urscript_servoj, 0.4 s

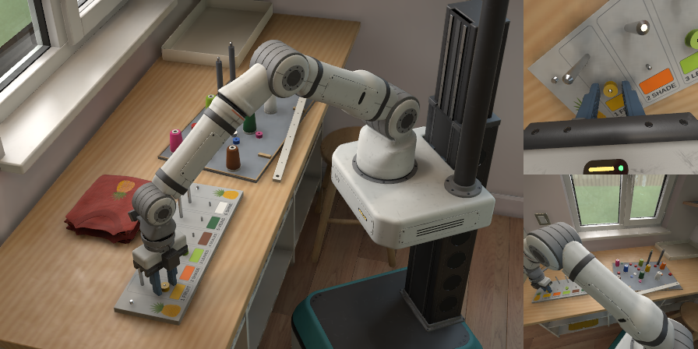R joints -17 50 78 0 51 80, 679 191 30, 1 0 -100, -89 -45 -1, 31. Torso joints 457. Base. Camera 820 1350 1176, -24 -76 -60, -95 32 -2
servoj([-0.2986, 0.8791, 1.3584, 0.0018, 0.8965, 1.4015])
rq_move(183)
set_torso([0.457])
set_base([0.000, 0.000, 0.0000])

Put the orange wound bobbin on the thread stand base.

servoj([-0.2658, 0.7751, 1.4518, -0.0072, 0.9106, 1.3566])
